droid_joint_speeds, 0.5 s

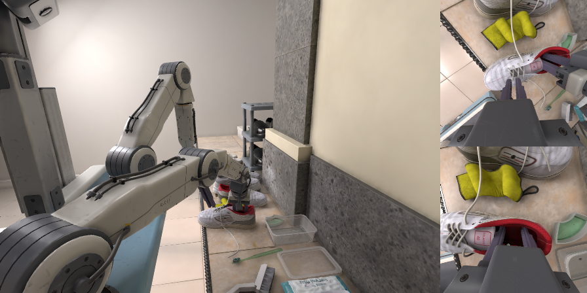R joints -57 82 39 7 41 -20, 633 387 34, 10 30 -95, 95 -31 0, 34. L joints 57 38 141 -64 -19 68, 509 403 96, 34 -3 -94, 82 -47 31, 8. Torso joints 428. Camera 461 -420 579, 11 96 -27, 99 -12 -3

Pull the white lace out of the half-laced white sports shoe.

[0.01, 0.02, -0.03, -0.02, 0.01, 0.24, 0.53, 0.01, 0.07, -0.16, -0.49, 0.01, 0.25, 0.89, 0.000]
